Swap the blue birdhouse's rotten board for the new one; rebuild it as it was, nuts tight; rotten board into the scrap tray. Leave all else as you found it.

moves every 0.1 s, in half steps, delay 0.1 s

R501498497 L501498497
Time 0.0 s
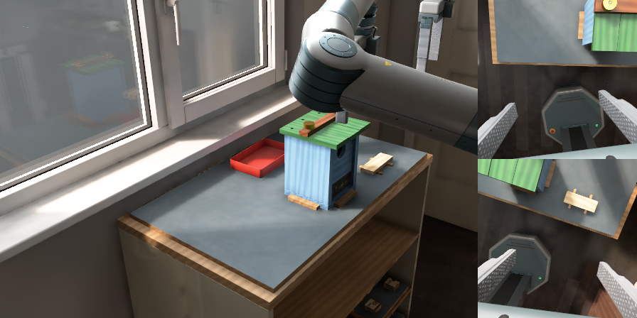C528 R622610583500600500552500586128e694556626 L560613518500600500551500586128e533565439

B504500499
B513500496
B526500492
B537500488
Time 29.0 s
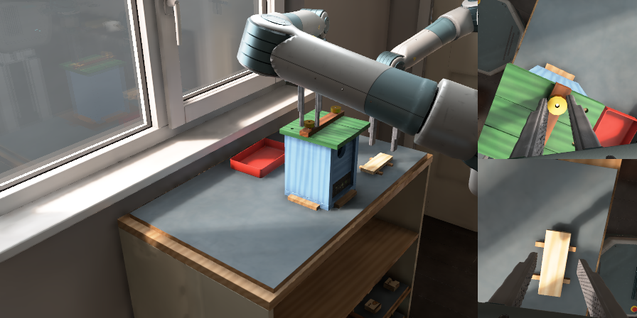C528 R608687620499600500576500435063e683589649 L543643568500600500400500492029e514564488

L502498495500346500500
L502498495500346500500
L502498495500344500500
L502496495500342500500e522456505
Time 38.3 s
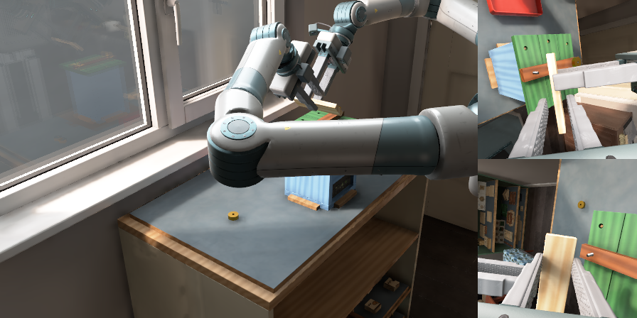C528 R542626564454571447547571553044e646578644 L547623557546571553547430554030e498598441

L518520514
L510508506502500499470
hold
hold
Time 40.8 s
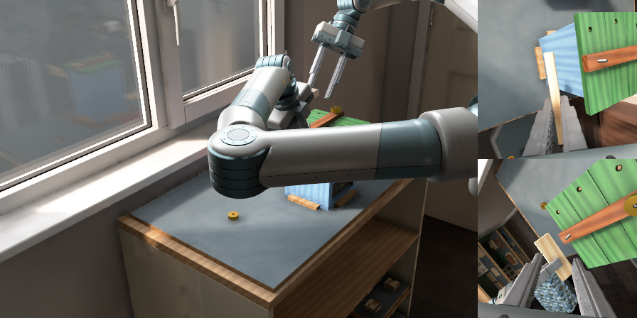C528 R549622573462581456592534483045e651562640 L537654541527591531560458568011e498600438

R527500529471618430500e495420467 L484660448458500538500
R527502529473620433500e494420463 L485656454460500537500
R527502529476622436500e495422461 L490634465466500531500
R528502531480624439500e492422455 L494602478476500525500
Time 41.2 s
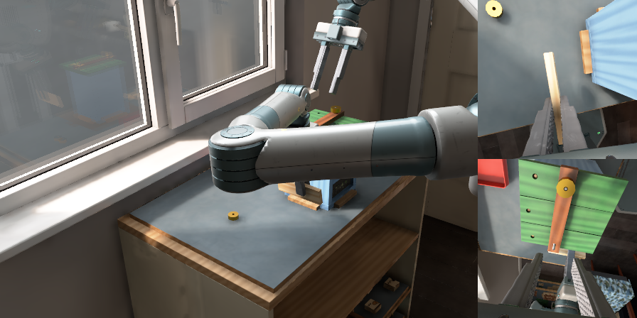C528 R553623578469588465567493426045e651549635 L535681533508599509565488575011e499606450

R526502532482628442500e489420450 L497564488487500515500
R525504530485630445500e485420445 L499532494
R525506530488630451500e483420440
R527506529491632453500 L501502497498500501500
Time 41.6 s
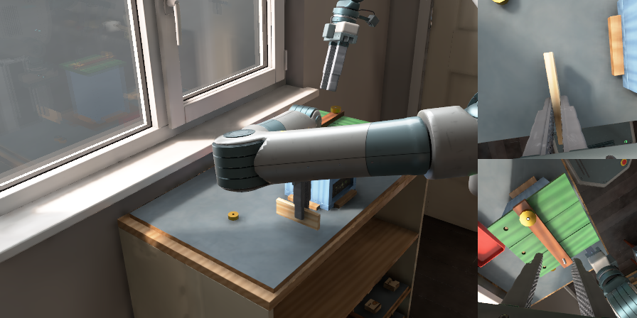C528 R557623583477594474497472404045e650536627 L534691531500600501566500575011e499609454

R525508530495632456500
R526508532496634460500
R524510533500636462500e463426413
R523510531502636466500e460436415
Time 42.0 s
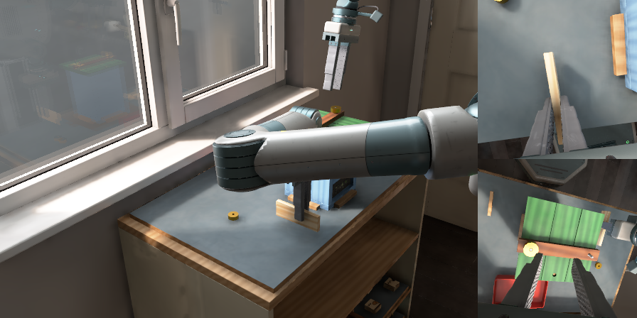C528 R561625588485598484428478434045e647523615 L534692531500600500566500575011e499609455

R522514527505636469500e458458434
R520518524508634474500e458482458
R516522519509626478500e459498475
R511522515509612482500e461504483
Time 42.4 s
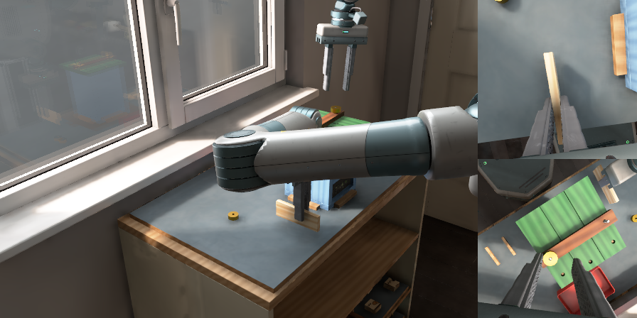C528 R564628592494600494400494503045e641517606 L534692531500600500566500575011e499609455

R508524507509586487500e463510493
R505526502507554492500e471516505
R504526498e477520513
Re486516513
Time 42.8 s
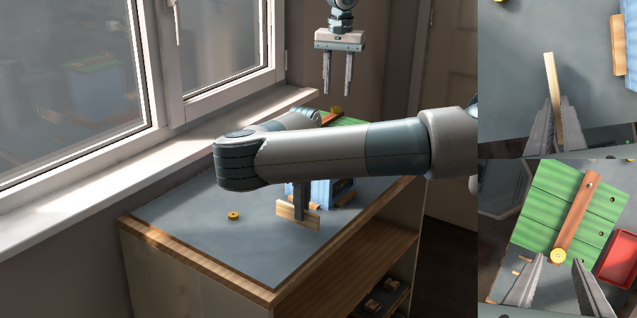C528 R565632594500600500411500546045e636519605 L534692531500600500566500575011e499609455

hold
hold
hold
R502508499500526500500e494516516 L502516499
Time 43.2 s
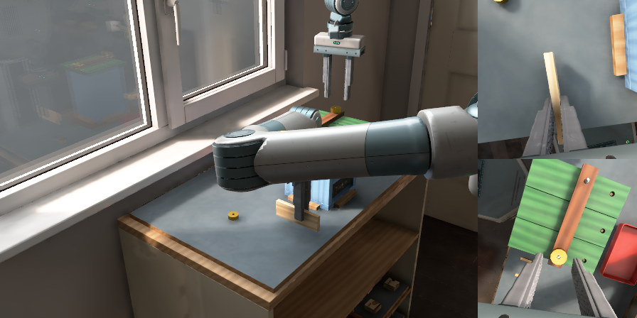C528 R565634594500600500413500548045e636520606 L534692531500600500566500575011e499609455

R501518502500554500500e494530529 L501532497
R501532502500582500500e488538535 L502536499
R499542503501592502500e480526518 L502528499
R501546502501572502500e474518506 L502514499
